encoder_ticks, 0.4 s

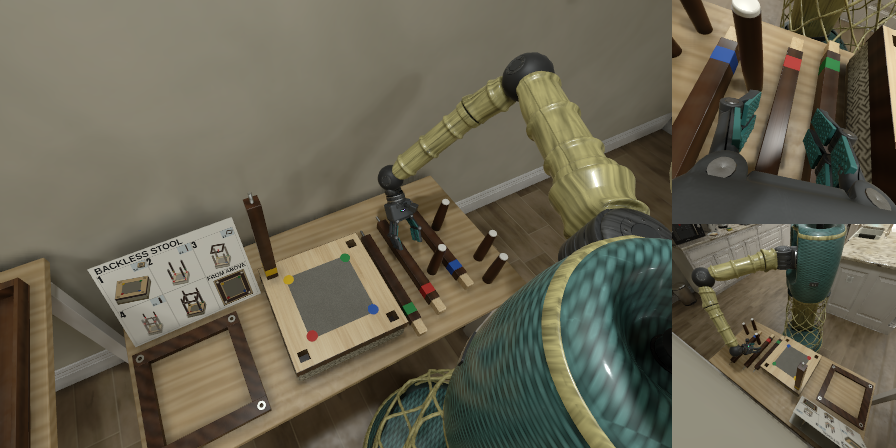R joints 96 61 32 96 129 64 -142, 464 -449 112, -57 34 -74, 51 86 0, 68. Torso joints 627. Base. Camera 277 292 1181, 33 -50 -80, -83 -56 1
3136,2739,2412,3143,3516,2778,428,68,627,0,0,2048

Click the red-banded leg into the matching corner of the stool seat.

3087,2722,2419,3135,3515,2737,424,68,627,0,0,2048
